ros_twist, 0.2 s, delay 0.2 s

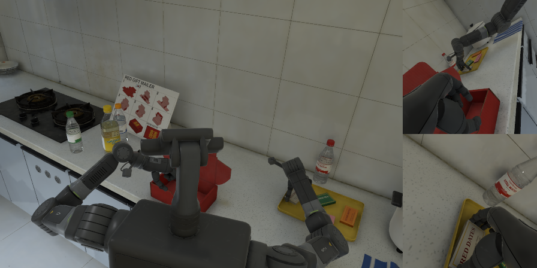R 674 -289 819, 0 0 -100, 89 -45 1, 90, tips 16 -7 124, 21 98 125, 4 98 125, -13 98 122, -28 94 107. L 413 172 944, 10 -35 -93, -32 88 -36, 19, tips 15 -23 124, 16 -71 125, 6 -43 75, -10 -40 66, -21 -39 59. Base. Camera -428 -145 1702, 84 21 -51, 27 -96 4

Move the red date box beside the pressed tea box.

right_twist: {linear: {x: 0.001, y: -0.005, z: 0.060}, angular: {x: 0.00, y: 0.02, z: -0.05}}
right_gripper: {position: 0.075}
right_thumb: {thumb_x: -0.008, thumb_y: -0.008, thumb_z: -0.004}
right_index: {index_x: 0.000, index_y: 0.000, index_z: 0.000}
right_middle: {middle_x: 0.000, middle_y: 0.000, middle_z: 0.000}
right_ring: {ring_x: 0.000, ring_y: 0.000, ring_z: 0.000}
right_little: {little_x: 0.000, little_y: 0.000, little_z: 0.000}
left_twist: {linear: {x: 0.000, y: 0.000, z: 0.000}, angular: {x: 0.00, y: 0.00, z: 0.00}}
left_gripper: {position: 0.019}
left_thumb: {thumb_x: 0.000, thumb_y: 0.000, thumb_z: 0.000}
left_index: {index_x: 0.000, index_y: 0.000, index_z: 0.000}
left_middle: {middle_x: 0.000, middle_y: 0.000, middle_z: 0.000}
left_ring: {ring_x: 0.000, ring_y: 0.000, ring_z: 0.000}
left_little: {little_x: 0.000, little_y: 0.000, little_z: 0.000}
cmd_vel: {linear: {x: 0.000, y: 0.000}, angular: {z: 0.00}}
